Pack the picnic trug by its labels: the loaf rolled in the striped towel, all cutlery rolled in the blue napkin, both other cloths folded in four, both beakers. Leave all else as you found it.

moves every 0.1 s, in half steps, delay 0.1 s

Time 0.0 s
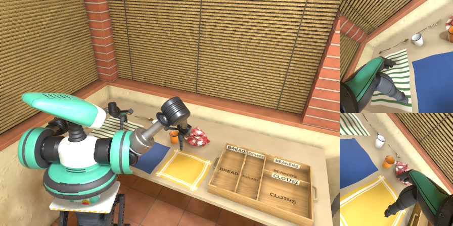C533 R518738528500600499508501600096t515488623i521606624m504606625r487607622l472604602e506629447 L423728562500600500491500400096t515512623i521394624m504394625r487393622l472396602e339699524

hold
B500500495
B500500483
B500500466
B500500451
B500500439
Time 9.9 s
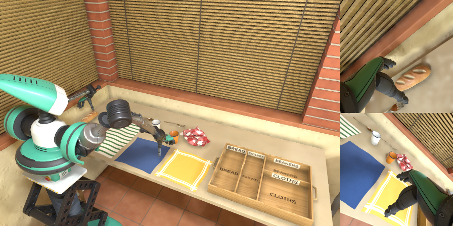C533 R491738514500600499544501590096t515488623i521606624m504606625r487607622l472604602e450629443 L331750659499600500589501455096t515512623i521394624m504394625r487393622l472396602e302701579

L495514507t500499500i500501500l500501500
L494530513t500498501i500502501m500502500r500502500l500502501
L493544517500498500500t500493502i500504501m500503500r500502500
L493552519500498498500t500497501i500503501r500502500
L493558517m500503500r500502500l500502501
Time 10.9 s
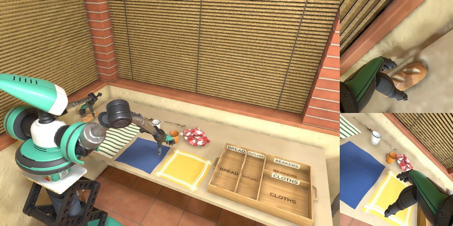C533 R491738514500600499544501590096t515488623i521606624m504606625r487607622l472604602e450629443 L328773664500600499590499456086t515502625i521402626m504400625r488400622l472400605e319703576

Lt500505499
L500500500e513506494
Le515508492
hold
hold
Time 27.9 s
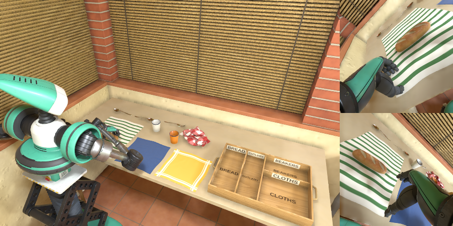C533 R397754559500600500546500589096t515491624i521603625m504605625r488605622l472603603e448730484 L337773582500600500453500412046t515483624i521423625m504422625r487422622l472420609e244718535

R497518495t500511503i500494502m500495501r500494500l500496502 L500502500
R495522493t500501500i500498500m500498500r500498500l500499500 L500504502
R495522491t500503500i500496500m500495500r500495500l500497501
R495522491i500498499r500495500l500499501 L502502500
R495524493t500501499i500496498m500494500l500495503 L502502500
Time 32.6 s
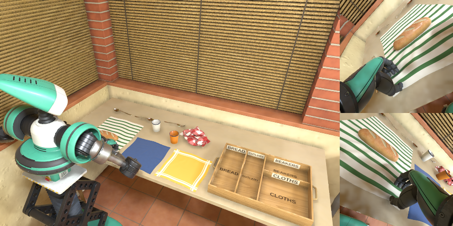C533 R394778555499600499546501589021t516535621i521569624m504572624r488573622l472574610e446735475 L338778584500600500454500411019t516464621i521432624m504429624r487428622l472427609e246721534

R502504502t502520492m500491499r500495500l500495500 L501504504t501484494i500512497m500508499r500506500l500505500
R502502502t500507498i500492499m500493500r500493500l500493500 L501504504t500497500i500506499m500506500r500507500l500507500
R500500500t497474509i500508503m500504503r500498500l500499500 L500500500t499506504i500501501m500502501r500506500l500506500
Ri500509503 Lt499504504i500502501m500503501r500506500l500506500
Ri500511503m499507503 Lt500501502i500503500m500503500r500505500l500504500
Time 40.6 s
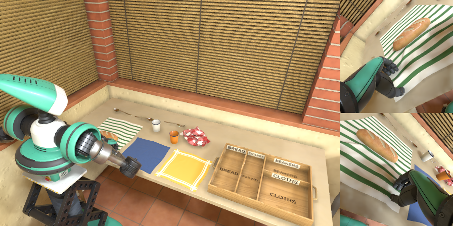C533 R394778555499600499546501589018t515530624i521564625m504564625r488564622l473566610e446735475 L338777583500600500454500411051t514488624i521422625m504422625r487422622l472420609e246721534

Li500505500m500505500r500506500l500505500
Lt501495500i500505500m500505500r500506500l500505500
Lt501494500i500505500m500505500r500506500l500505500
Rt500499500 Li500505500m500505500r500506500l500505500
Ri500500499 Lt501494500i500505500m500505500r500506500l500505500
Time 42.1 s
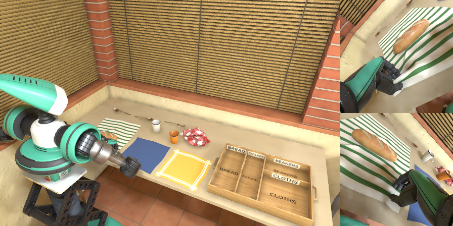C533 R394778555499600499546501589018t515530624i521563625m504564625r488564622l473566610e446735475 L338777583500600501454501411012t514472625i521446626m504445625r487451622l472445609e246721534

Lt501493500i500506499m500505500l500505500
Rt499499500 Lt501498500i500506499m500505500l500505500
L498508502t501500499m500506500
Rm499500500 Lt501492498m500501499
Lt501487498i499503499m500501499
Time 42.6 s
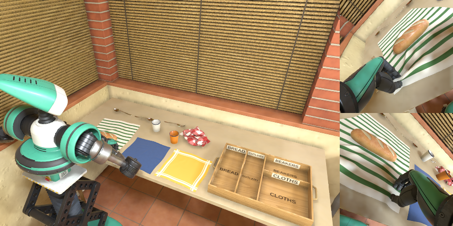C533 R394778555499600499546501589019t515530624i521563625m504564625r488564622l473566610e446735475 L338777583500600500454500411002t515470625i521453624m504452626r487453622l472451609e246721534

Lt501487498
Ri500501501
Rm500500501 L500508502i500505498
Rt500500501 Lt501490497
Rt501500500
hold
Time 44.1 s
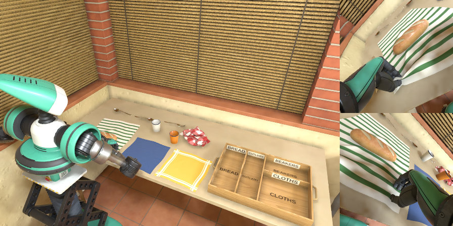C533 R394777555499600499546502589022t515528624i521566625m504565625r488566622l473568610e446735475 L338777583500600500454500411000t515465624i522451625m504451625r487453622l472451609e246721534

R500494500
R498494500t500497500i500502500m500503500r500503500l500503500
R498494502t500492500i500507500m500508500r500508500l500508500
R498496502500500498500t500497500i500502500m500503500r500502500l500503500
R498500500t500494500i500506500m500506500r500506500l500506500
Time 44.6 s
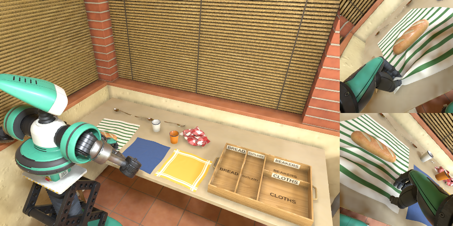C533 R394776555499600499546501589033t515523624i521571625m504571625r488572622l473574610e446735476 L338777583500600500454500411000t515465624i522451625m504451625r487453622l472451609e246721534

R498504500t500491500i500509500m500509500r500509500l500509500
R500506500t500489500i500510500m500510500r500511500l500510500
R500506502i500507500l500507499
R500506502
R500504500
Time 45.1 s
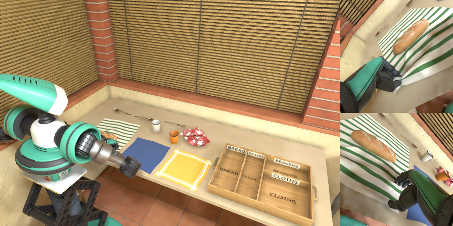C533 R393777555500600499546501589055t515512624i521582626m504582625r488583622l473585609e445736476 L338777583500600500454500411000t515465624i522451625m504451625r487453622l472451609e246721534

R500504500
hold
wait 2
R500502502
R500506502
R500508500
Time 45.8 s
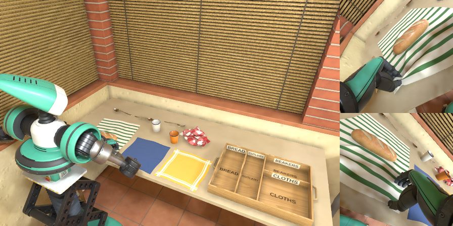C533 R393778555500600499546501589056t515511624i521582626m504582625r488583622l472585609e445736475 L338777583500600500454500411000t515465624i522451625m504451625r487453622l472451609e246721534

R500510500
hold
Rm500501500
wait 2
R500508500t501501500
Rm499501501
Rt501506500i500495500m500496501r500495500l500494500
hold
Rt500505500i500495500m500495500r500495500l500494500
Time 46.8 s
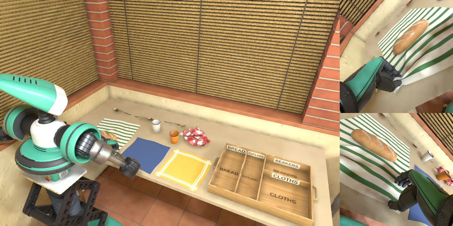C533 R393778555500600500546500589055t515512624i521581625m504582625r488582622l472584609e445736475 L338777583500600501454501411000t515465624i522451625m504451625r487453622l472451609e246721534

Rt500504500i500495500m500495500r500495500l500494500
Rt500504500i500495500m500495500r500495500l500494500
Rt500504500i500495500m500495500r500494500l500494500
Rt500504500i500495500m500495500r500494500l500494500
Rt500504500i500495500m500495500r500494500l500495500
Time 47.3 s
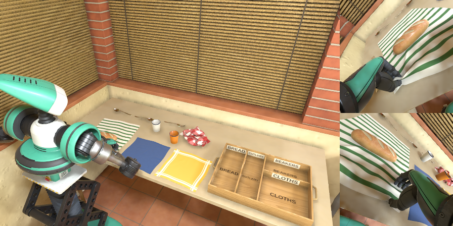C533 R393778555500600500546500589042t515517624i521575625m504574625r488572622l472572609e445736475 L338777583500600501454501411000t515465624i522451625m504451625r487453622l472451609e246721534

Rt500505500i500495500m500495500r500494500l500495500
Rt500505500i500495500m500495500r500494500l500495500
Rt500505500i500494500m500495500r500494500l500495500
Rt500505500i500494500m500495500r500494500l500495500
Rt500505500i500494500m500495500r500494500l500495500
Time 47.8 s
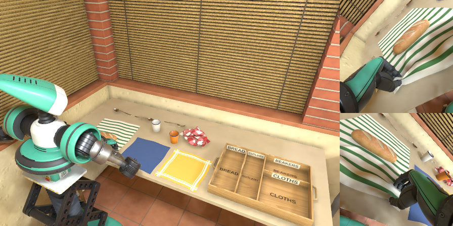C533 R393778555500600500546500589031t515522624i521569626m504567625r488563622l472564609e445736475 L338777583500600501454501411000t515465624i522451625m504451625r487453622l472451609e246721534

Rt500505500i500494500m500495500r500494500l500495500
Rt500506500i500493500m500495500r500494500l500495500
Rt500506500i500493500m500495500r500494499l501495500
Rt500506500i500493499m500495500r500494499l501495500
Rt500506500i500492499m500495500r500494500l500495500
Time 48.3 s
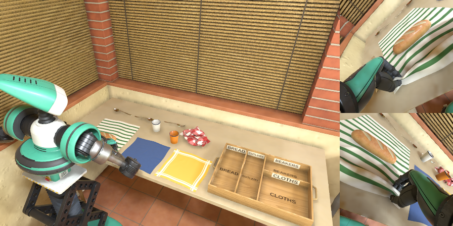C533 R393777556500600500546500589016t515529625i521561626m504559625r488554622l472556609e445736475 L338777583500600501454501411000t515465624i522451625m504451625r487453622l472451609e246721534

Rt500506500i500493499m500495500l500495500
Rt500506500i500494500m500495500r500496500l500495500
Rt500507500i500495500m500495500
R502508500t500507500i500494500m500495500
Rt500508500i500493499m500495500
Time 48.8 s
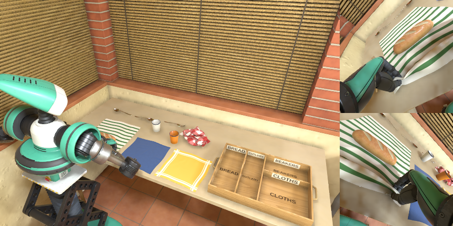C533 R393778555500600499546501589002t515536625i521554626m504551626r488547622l472549609e445736475 L338777583500600501454501411000t515465624i522451625m504451625r487453622l472451609e246721534

R502508500500500500500t501506499i500496499m500499500
Rt501511496i499494498m500497498
Rt501513496i499494498m500496498
hold
hold
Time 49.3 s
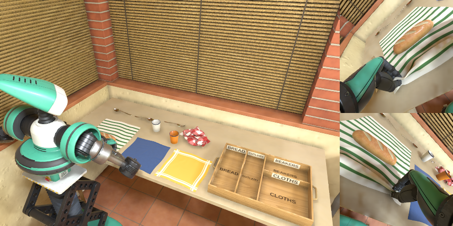C533 R393777555499600499546501589000t514537626i521550626m504549626r488547622l472549609e445736475 L338777583500600501454501411000t515465624i522451625m504451625r487453622l472451609e246721534

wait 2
R504500503498500500500 L499500504498500502500
R505488507496500501500 L501488506496500501500
R506474511496500501500 L504474511493500503500m501502499
R508462513495500503500 L506462513493500503500
R509456518493498505500 L509456518491498505500
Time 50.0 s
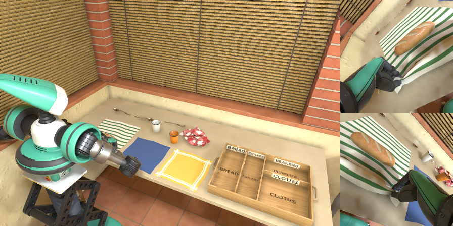C533 R394773557498600496546504589000t514538626i521550626m504549626r488547622l472549609e446735478 L339773585498600496454496411000t515464624i522451625m504451625r487453622l472451609e247721537

R512456524491498505500 L513456522489498506500m500502499
R515460531487500506500 L516460529487500506500
R517462535485500508500 L517462533485500508500
R518466537485500508500 L518466537485500508500
R520472538485500508500 L520472540485500508500
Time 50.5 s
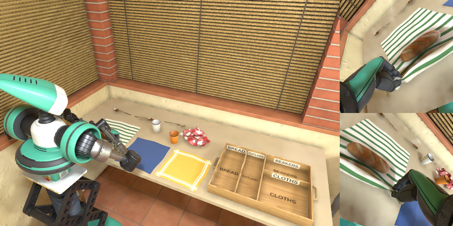C533 R398763565492599485545517588000t514538626i521551626m504549626r488547622l472549609e445732487 L342763592492598485455483412000t515464624i522451625m504451625r487453622l472451609e257725546

R522478540485500508500 L520480540485500508500
R522484542485500508500 L522484540485500508500
R522490542484500510500e494478540 L522490542485502508500
R522494542484500510500 L521494544484502510500
R522498542484500510500 L522500542484500510500
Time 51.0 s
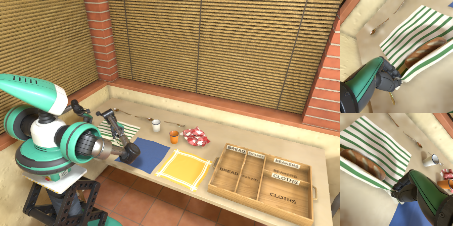C533 R403759574486595471543532584000t514538626i521551626m503549626r488547622l472549609e443728495 L347759601486595472456468416000t515464624i522451625m504451625r487453622l472451609e268727555

R520506542485500508500 L522506540485500508500
R520512540487500508500 L520512540485500508500
R520516540487500508500 L520516540485500508500
R520520538485500508500 L520518540485500508500
R518524537485500508500e482470540 L519522535487500508500
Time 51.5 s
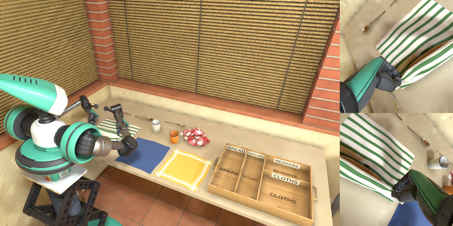C533 R408761584479588458540547579000t514538626i521551626m503549626r488547622l472549609e438723505 L352762611478588458459452422000t515464624i522451625m504451625r487453622l472451609e284725564

R517526533487502508500e486466536 L517526531487500508500
R516528529489502506500e483472534 L514530527489500506500
R513528522491500507500 L512528524491500507500
R509526520491500505500 L509526520493500505500
R508520515493500503500 L508520515493500503500
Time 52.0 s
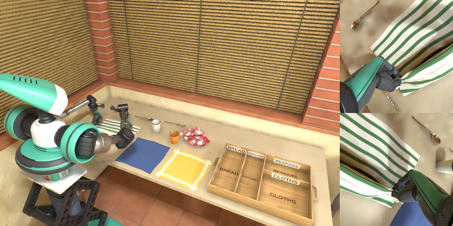C533 R412769592473580447537560571000t514538626i521551626m503549626r488547622l472549609e431715516 L356769619473580447463440429000t515464624i522451625m504451625r487453622l472451609e299721569

R504514511496500501500 L505516509
R503508505 L501508504498500502500
hold
L500498500
hold
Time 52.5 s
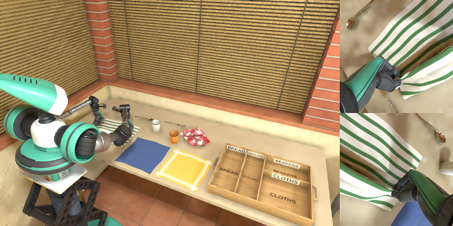C533 R412771593472579445536562570000t514538626i521551626m503549626r488547622l472549609e429714518 L356771620472578445464438430000t515464624i522451625m504451625r487453622l472451609e302720570

hold
R500504502 L500504502
R500510502498500502500 L501510504
R502512502 L503512505498498502500
R501512504498500502500 L503512505
R501512504498500502500 L503512505498500502500
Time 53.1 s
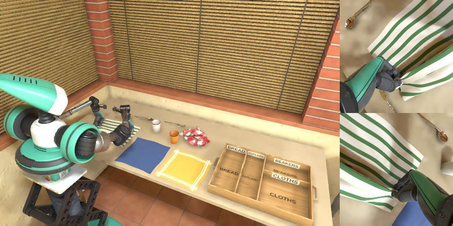C533 R413773594472578444536563569000t515538626i521551626m503549626r488547622l472549609e427713520 L357773621471578444465437431000t515464624i522451625m504451625r487453622l472451609e305720570

R500512502498500502500 L501510504
L500506502
R500502500
hold
hold
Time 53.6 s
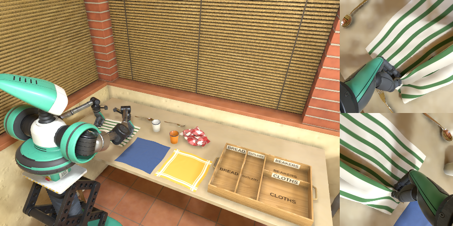C533 R413775594471577443535564568000t515538626i521551626m503549626r488547622l472549609e425712521 L357775622471577444465436431000t515464624i522451625m504451625r487453622l472451609e306720570

hold
R502498502t501511497i500495498m501498499r500501500l500501500 L500498500498500500500t501492498i499504498m500501499r500499500l500499500
R502496502t501508498i500497499m501500499r500503500l500502500 L500496500t501495499i499500500m500498500r500496500l499496500
R502494502t501500499i500507501m500507500r500510501l500507500 L500494500498500502500t500502500i500487502m500490500r499486501l499486501
R502494500t500503499i500504501m500503500r500505500l500505500 L500496500t500499500i500493500m500494500r500492500l501494500
Rt500498499i500508500m500508500r500508500l501506500 L502496500t500505500i500489500m500490500r501490500l501489500
